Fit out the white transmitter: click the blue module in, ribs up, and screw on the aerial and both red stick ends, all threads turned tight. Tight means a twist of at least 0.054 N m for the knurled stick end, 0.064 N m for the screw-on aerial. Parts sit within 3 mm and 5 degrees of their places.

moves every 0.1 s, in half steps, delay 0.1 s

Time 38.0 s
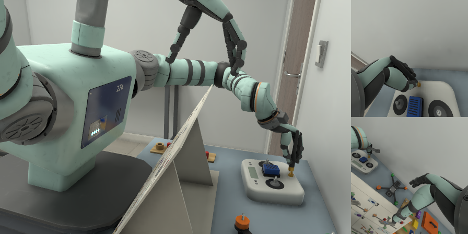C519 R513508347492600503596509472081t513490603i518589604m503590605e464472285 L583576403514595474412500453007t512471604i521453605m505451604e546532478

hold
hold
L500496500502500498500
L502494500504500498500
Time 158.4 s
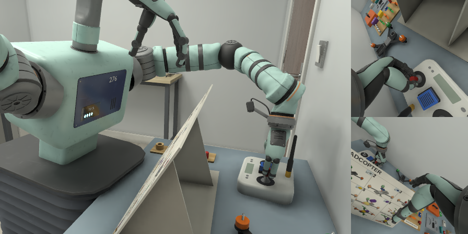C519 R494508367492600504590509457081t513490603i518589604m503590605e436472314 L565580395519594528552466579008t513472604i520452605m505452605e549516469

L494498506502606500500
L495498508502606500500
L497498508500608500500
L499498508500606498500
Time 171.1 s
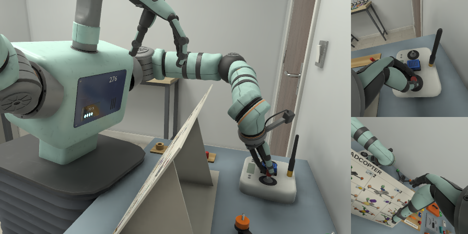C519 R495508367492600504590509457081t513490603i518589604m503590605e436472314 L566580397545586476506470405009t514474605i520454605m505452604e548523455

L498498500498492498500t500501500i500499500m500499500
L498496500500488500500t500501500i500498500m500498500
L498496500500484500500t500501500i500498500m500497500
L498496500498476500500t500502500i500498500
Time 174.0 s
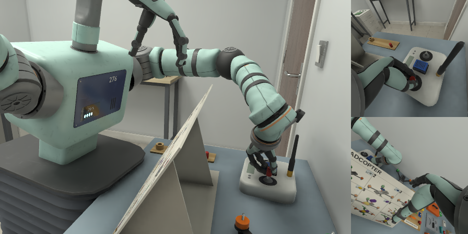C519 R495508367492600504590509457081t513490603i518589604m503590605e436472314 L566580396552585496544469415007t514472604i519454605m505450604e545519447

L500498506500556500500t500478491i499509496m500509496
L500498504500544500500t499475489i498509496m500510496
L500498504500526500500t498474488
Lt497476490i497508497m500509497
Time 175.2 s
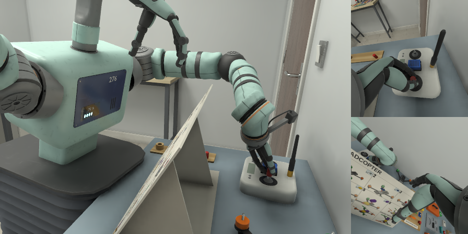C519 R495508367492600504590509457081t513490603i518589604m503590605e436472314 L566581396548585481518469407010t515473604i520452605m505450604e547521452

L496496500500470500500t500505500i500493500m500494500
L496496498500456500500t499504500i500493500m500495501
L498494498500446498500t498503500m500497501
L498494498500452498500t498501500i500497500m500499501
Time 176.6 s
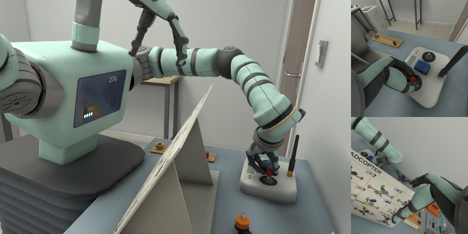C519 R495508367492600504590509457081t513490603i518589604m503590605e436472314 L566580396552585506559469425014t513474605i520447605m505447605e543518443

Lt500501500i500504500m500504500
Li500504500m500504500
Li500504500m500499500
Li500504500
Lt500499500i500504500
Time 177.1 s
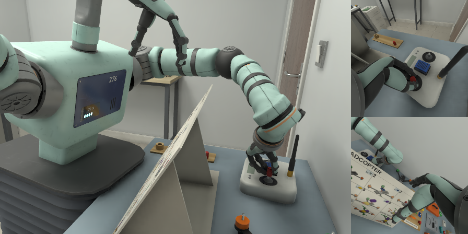C519 R494508367492600504590509457081t513490603i518589604m503590605e436472314 L566580396552585506559469425012t513475605i520452605m505449605e543518443

Li500505500
Lt500490497i499503498m500504498
Lt501484495i498506497m500508497
L498496502500502500500t501487496i498504497m500506498
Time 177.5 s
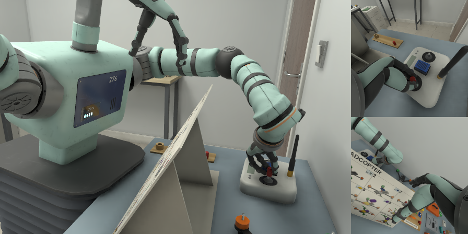C519 R495508367492600504590509457081t513490603i518589604m503590605e436472314 L566580396552585506559469425009t513473604i521454605m505449604e543518443

L498496502500518500500t501486496i498506498m499506498
L498498504500534500500t502484494i498507497m499508497
L498498506500546500500t502482493i498509496m499509496
L498500506500552500500
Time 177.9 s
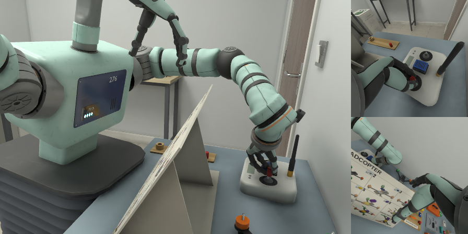C519 R494508367492600504590509457081t513490603i518589604m503590605e436472314 L566580396552585497545469416008t514472604i520454605m505450604e545519447

L498498506500550500500t500479491i498509496m500509496
L500498504500540500500t498482492i498507497m500507497
L500498502500522498500t498479491i498508497m500508497
L498496502498508498500t497476490i498510496m500509497
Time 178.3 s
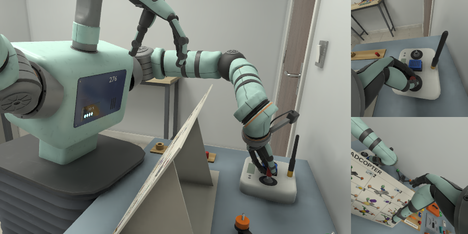C519 R494508367492600504590509457081t513490603i518589604m503590605e436472314 L566580396548586480516470406007t516472604i520455604m504451603e547521452

Lt497478491i498509496m501507497
Lt496481492i498507497m501506498
Lt496486495i499504498m500504498
L500498502500496498500t499495499i500502500m500502500
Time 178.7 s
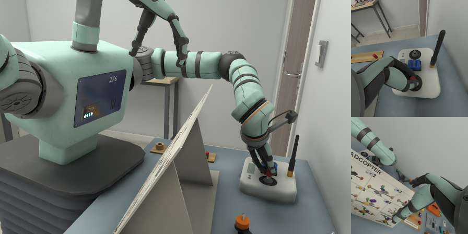C519 R495508367492600504590509457081t513490603i518589604m503590605e436472314 L566580396548585480515469406008t516473604i520454604m504450603e547521453

L498498502500492500500t500501500i501500500m499500500
L498498500498488500500i500499500m500499500
L498498500498484498500t500501499i500498499m500497500
L498496500500480498500t500502500i500497500m500497500
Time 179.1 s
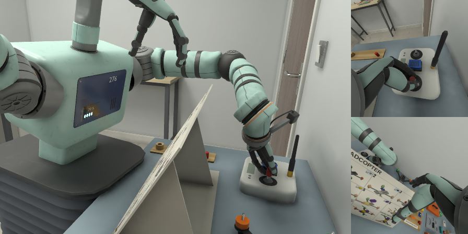C519 R495508367492600504590509457081t513490603i518589604m503590605e436472314 L566581396550585484523469408011t516475604i520453605m504449603e547521451

L496496500500476500500t499504500i500493500m500495501
L496494498500466500500t498503500i500492501m501496501
L498494496500458500500
L498496498500462500500t498500500m501499501
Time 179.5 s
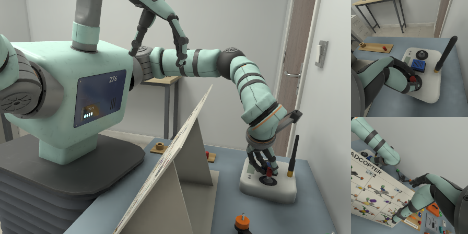C519 R494508367492600504590509457081t513490603i518589604m503590605e436472314 L566580396552585497545469416020t514478604i520445605m505445604e544518445

L498496500498472500500
L498496502498486500500
L498496502500496500500
hold
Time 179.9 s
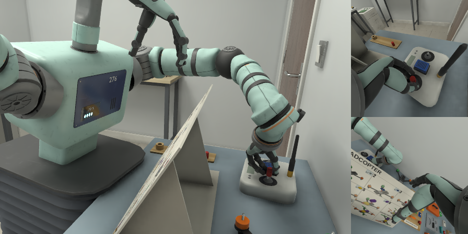C519 R495508367492600504590509457081t513490603i518589604m503590605e436472314 L566580396552585504556469423021t513478604i520444605m505444605e543518443

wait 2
Lt499497500i500503500m500503500
Lt499495500i500505500m500505500
Lt500495500m500505500
Lt500495500i500505500m500505500
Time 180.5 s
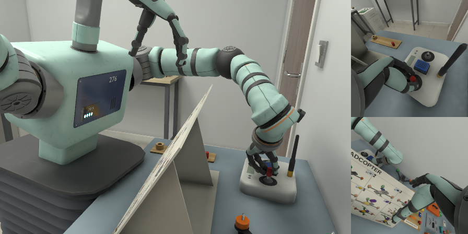C519 R495508367492600504590509457081t513490603i518589604m503590605e436472314 L566580396552585504556469423014t513475604i520448605m505448605e543518443

Lt500497500i500505500m500505500
Lt500501500i500505500m500500499
Li499506500m500500499
Lt501492498i499503499m500505498
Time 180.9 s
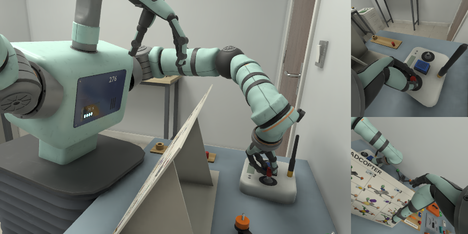C519 R494508367492600504590509457081t513490603i518589604m503590605e436472314 L566580396552585504556469423011t513475605i521453606m505449605e543518443

L498498502t502482495i498507497m500509497
Lt502479492i498509495m500511495
L498498502500504500500
L498498504500520500500m499511495
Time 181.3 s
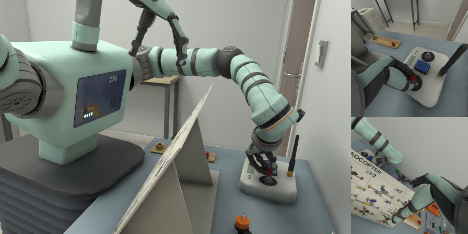C519 R495508367492600504590509457081t513490603i518589604m503590605e436472314 L566580396552585503555469423008t513472605i521454605m506450605e543518443

L500498506500538500500t501481493i497507497
L500498506498554500500
L500498506498562498500t501479492i498508497
L502498506500556498500t501476490i498510496m499512495e515532543
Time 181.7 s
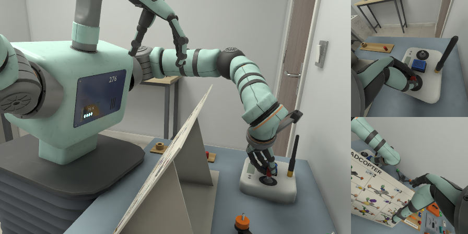C519 R494508367492600504590509457081t513490603i518589604m503590605e436472314 L566580396550586486528469409008t515473605i519453605m505450605e546520450

L502498506500546500500t498480492i499508497m499510496
L500498502500528500500t498477491i498508497
Lt497475489i498510496m500510496
Lt497472487i497511495m500511495
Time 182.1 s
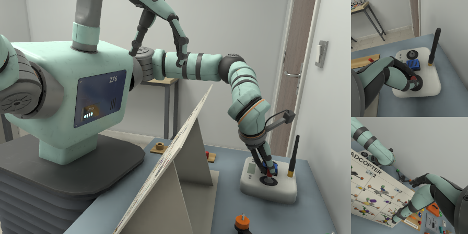C519 R495508367492600504590509457081t513490603i518589604m503590605e436472314 L566580396544586473501470405008t516473605i520454605m504452604e548524455

hold
L498498502t499479492i498508497m500509497
L498498502498496500500t500493498i500503499m501503499
L496498500498492500500t501500500i501499500m501499500
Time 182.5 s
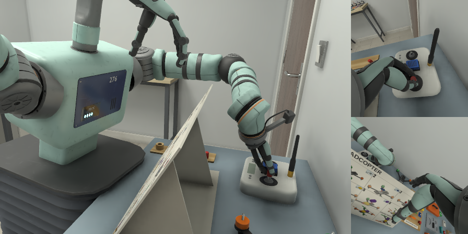C519 R495508367492600504590509457081t513490603i518589604m503590605e436472314 L566580396545586474503470405009t515474605i520453605m504452604e548524455

L496498500498488498500t501501500i500499500m500498500
L498498500498482498500t500501500i500498500m500497500
L498498500500478498500t500502499i500498500m500497500
L498496500500472496500t499505499i500493500m500494500
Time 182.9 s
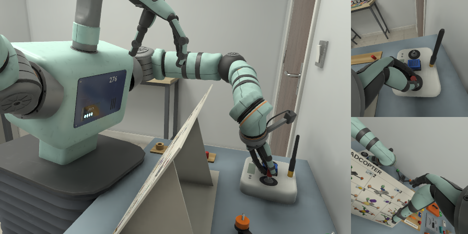C519 R495508367492600504590509457081t513490603i518589604m503590605e436472314 L566581396548585480514470406013t515476605i520451605m504449604e547522452

L496496498503462492500t498503500i500493500m501496501
L496496496505452490500t498501500m501497501
L498496494505446490500m501498501
L498496494505448492500
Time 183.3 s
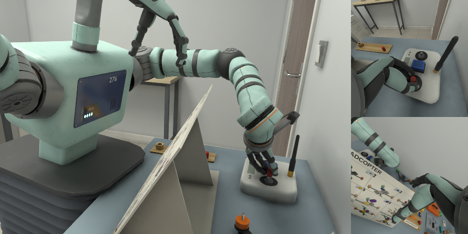C519 R494508367492600504590509457081t513490603i518589604m503590605e436472314 L566580395558581504548470417021t513478605i520444605m505444605e543518442

L498496498504458494500
L498496500504470496500
L498496502502484498500
hold
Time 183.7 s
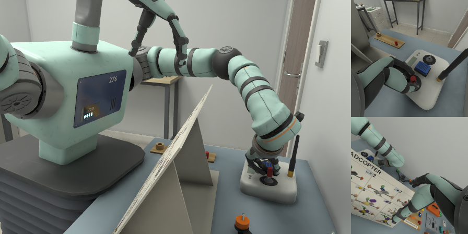C519 R494508367492600504590509457081t513490603i518589604m503590605e436472314 L566580395558580518562471427021t513478605i520444605m505444605e540517436

hold
hold
Lt500494500i500505500m500505500
hold
Li500505500m500506500
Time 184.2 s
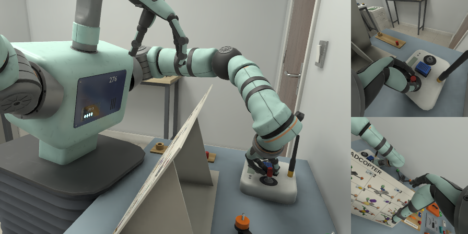C519 R494508367492600504590509457081t513490603i518589604m503590605e436472314 L566580395558580517562471427015t513474605i520447605m505447606e540517436

Lt499499500i500505500m500506500
Lt499500500i500505500m500504500
Li500505500m500500499
L500498502i499506500
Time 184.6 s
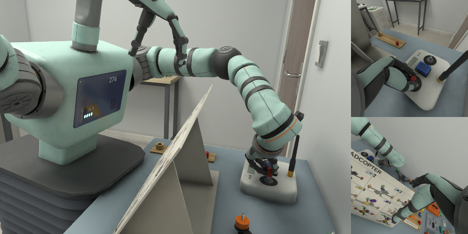C519 R494508367492600504590509457081t513490603i518589604m503590605e436472314 L566580395558580517562471427011t513475605i521452606m505450606e540517436

Lt501488496i498504498m500507497
Lt502479492i498508496m499512495
Lt502478492i498509495m499513495
L500498502500510500500t502481493i498508496m499512495
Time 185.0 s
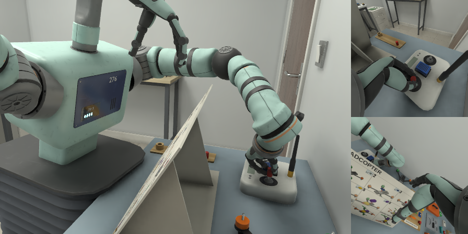C519 R494508367492600504590509457081t513490603i518589604m503590605e436472314 L566580396557580518562471427008t512473604i520454605m505450605e540517436

L498500504500528500500t504478491i498508496m500513494
L498500506500546498500t504476490i497510496m500514494
L499500508500558498500t504473488i497511495m500515493
L501500508498558500500
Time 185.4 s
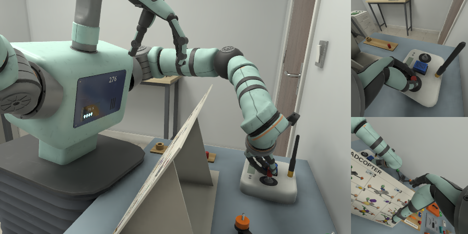C519 R494508367492600504590509457081t513490603i518589604m503590605e436472314 L566580396560580496532471410009t515473605i519454605m508451605e543518442

L502498506498552500500m498514494
L500496504500538498500t498474489i499509496m496512495
L498496502500518498500t498471487i499510496m496512495
L498496502t497474489i499508497m497510496
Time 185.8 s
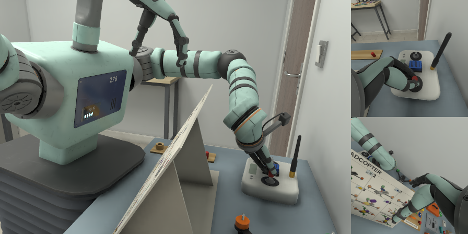C519 R495508367492600504590509457081t513490603i518589604m503590605e436472314 L566580396558580483511471405008t516474605i520455604m506452605e546520449

Lt497477491i498505498m498509497
Lt498479492m499508498
L496498502498498500500t499489497i499502499m500504499
L496500500498494500500t501500500i501501500m501500500
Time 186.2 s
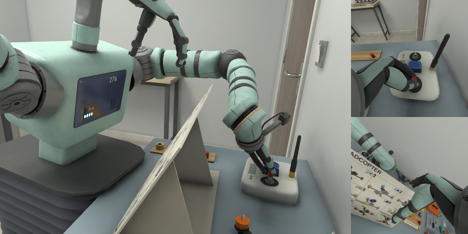C519 R495508367492600504590509457081t513490603i518589604m503590605e436472314 L566580396558580483511471405009t515475605i519455604m505452605e546520449

L496500500500490500500t500501500i501500500m501499500
L496498500500486500500t500501500i501499500m500498500
L498486500498486500500t500501500i500498500m500497500
L498468504498492504500t500502500i500497500m500496500
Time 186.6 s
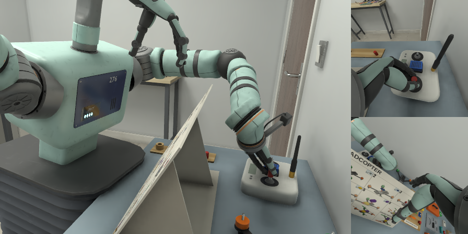C519 R495508367492600504590509457081t513490603i518589604m503590605e436472314 L566580396559580488520471406013t515477605i521453605m506451605e545519447

L495454512493498518500t500504499i500494500m500495500
L493446522483500539500t499505499i500490500m500492500
L490452535475480546500t498503499
L489468549473446544500i500494501
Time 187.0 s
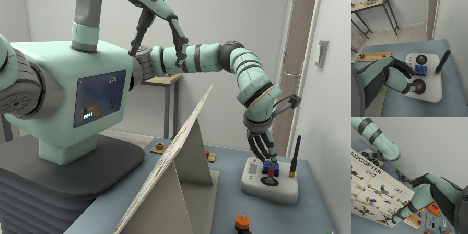C519 R494508367492600504590509457081t513490603i518589604m503590605e436472314 L564570400540590482534467412025t514481605i521444605m506443605e547513457

L486478555478420535500
L486484555485408521500i499498500
L486488553491402511500t499500500
L489490551493400508500
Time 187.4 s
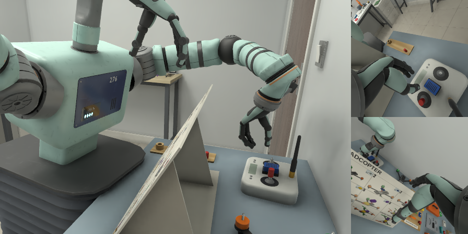C519 R495508367492600504590509457081t513490603i518589604m503590605e436472314 L561567412533594492584467458028t513481604i520441605m506441605e548509472

L489492551493400508500
L485492551495400508500t500499500
L480494553495400508500
L472496556493402508500
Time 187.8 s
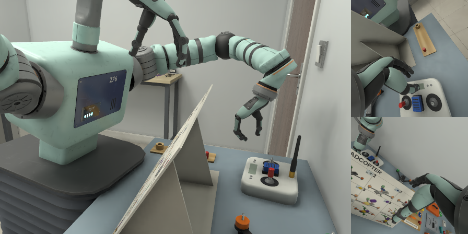C519 R495508367492600504590509457081t513490603i518589604m503590605e436472314 L558566423527596512591471530027t513481604i520441605m506441605e546507491

L456498557487410511500
L436504558481424517500e446494613
L422514555479446521500
L417528546477470520500
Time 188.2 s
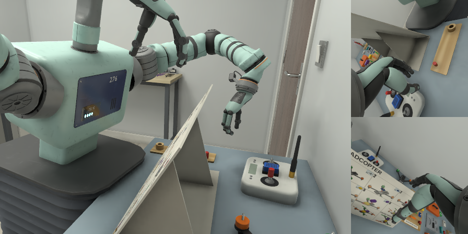C519 R495508368492600504590509457081t513490603i518589604m503590605e436472314 L545567436508599510562487578027t513480604i520441605m506441605e535506515

L430546531481484517500
L457560517487494509500
L479558509494498504500
L492540503
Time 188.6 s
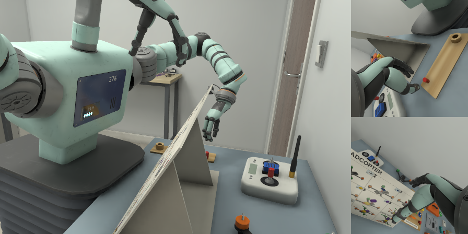C519 R495508367492600504590509457081t513490603i518589604m503590605e436472314 L534579440500600500556500583027t513480604i520441605m506441605e529510523

L496522500
hold
hold
hold
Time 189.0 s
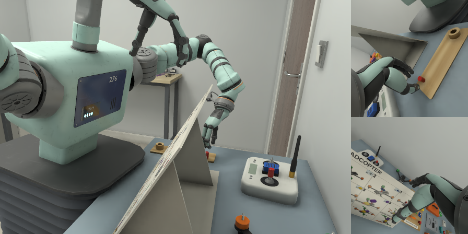C519 R495508368492600504590509457081t513490603i518589604m503590605e436472314 L534582440500600500556500583027t513480604i520441605m506441605e530511523

hold
hold
hold
L498496498
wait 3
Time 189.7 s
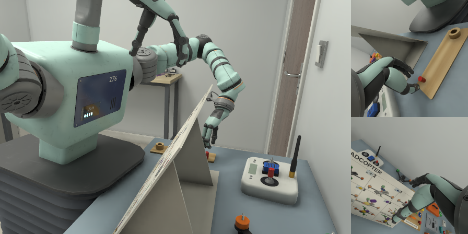C519 R495508367492600504590509457081t513490603i518589604m503590605e436472314 L534582440500600500556500583027t513480604i520441605m506441605e530511523

L488508497
L482520495
L488526495
L494528498
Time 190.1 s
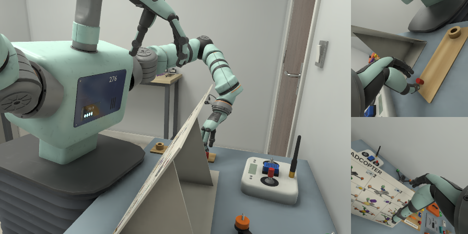C519 R495508367492600504590509457081t513490603i518589604m503590605e436472314 L532586439500600500556500583027t513480604i520441605m506441605e531513522

L496526500500500502500
L498518500
L498508500
hold
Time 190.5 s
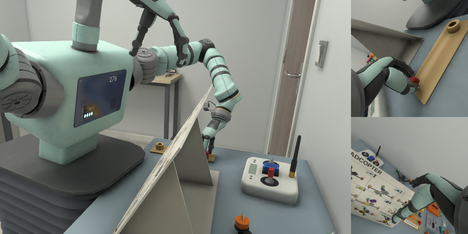C519 R495508367492600504590509457081t513490603i518589604m503590605e436472314 L532591439499600500556501583027t513480604i520441605m506441605e533516521

hold
Lt500498500i500501500m500502500
Lt500495500i500504500m500504500
hold
Lt500496500i500504500m500504500
Lt500496500i500504500m500504500
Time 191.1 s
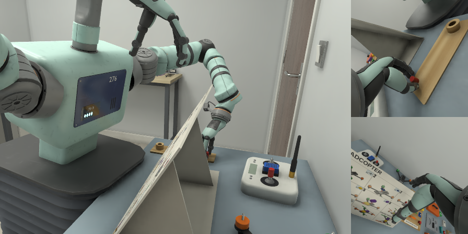C519 R495508367492600504590509457081t513490603i518589604m503590605e436472314 L532591439499600500556501583019t513476604i520444605m506445605e533516521

Li500504500m500504500
Lt500496500i500504500m500504500
Lt500496500i500504500m500504500
Lt500496500i500504500m500504500
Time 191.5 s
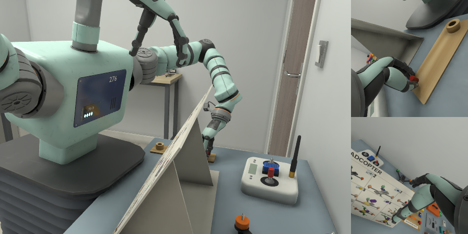C519 R495508367492600504590509457081t513490603i518589604m503590605e436472314 L532591439499600500556501583011t513472604i520448605m506450605e533516521

Lt500501500i500499500m500504500
Lt500499500i500501500m499500500
Lt500494498i500502499m499501499
Lt501490497i499504499m500502499
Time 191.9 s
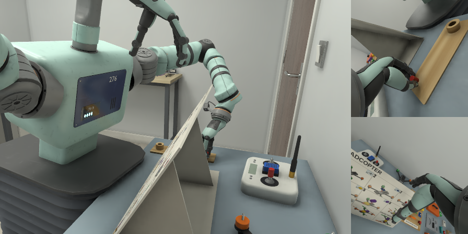C519 R495508367492600504590509457081t513490603i518589604m503590605e436472314 L532591439499600500556501583009t513473605i520449605m505452605e533516521

Lt500492498m500502499
Li499504499m500503499
hold
hold
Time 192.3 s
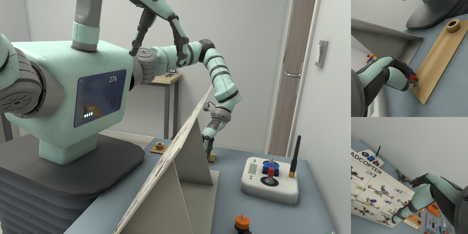C519 R495508367492600504590509457081t513490603i518589604m503590605e436472314 L532591439499600500556501583007t513470604i520449605m505452605e533516521

L498478500t501493498
L500456500500498498500
L506430496502492498500
L517412491502484500500e486464505
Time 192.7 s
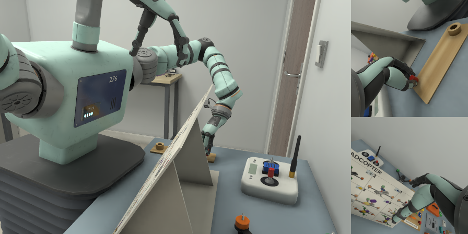C519 R495508367492600504590509457081t513490603i518589604m503590605e436472314 L533585439500600500555500584007t513470604i520449605m505452605e530512522

L539418483502464500500e488466503
L562438474504444498500t501492497i499505498m500503498e499476492
L580462467504430498500t501490497i499506498m500504498
L591476464502420498500
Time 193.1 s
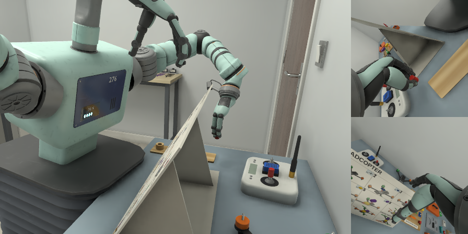C519 R495508367492600504590509457081t513490603i518589604m503590605e436472314 L546569434500600503518497598006t513470604i520450605m505452605e529506521

L593482462502414498500i499506498
L593482460500412498500
L593482460500410498500
L593482462500410498500
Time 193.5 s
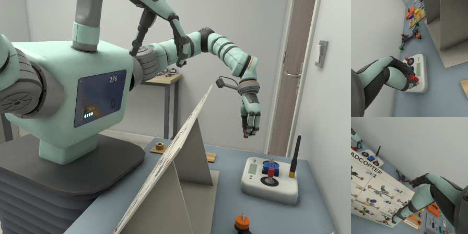C519 R495508368492600504590509457081t513490603i518589604m503590605e436472314 L564566426497600504461495592006t513470604i520450605m505452605e535504513

L587484464500406496500e535482426
L572492469500404496500e532476416
L544502477498410494500
L513514487498418494500
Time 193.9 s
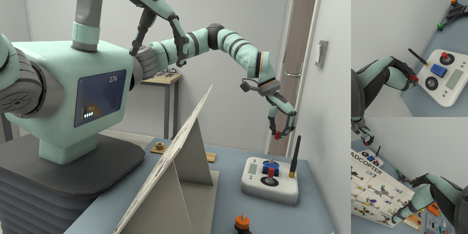C519 R495508367492600504590509457081t513490603i518589604m503590605e436472314 L582564419496600501408496538006t513470604i520450605m505452605e542499497

L480528499501428492500
L458538505501440492500
L464536506500462496500
L482532505502482498500
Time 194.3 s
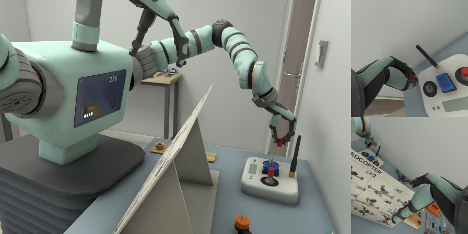C519 R495508367492600504590509457081t513490603i518589604m503590605e436472314 L578570419500600499400500497006t513470604i520450605m505452605e544498487

L494526504
L496518502
L498508500
hold
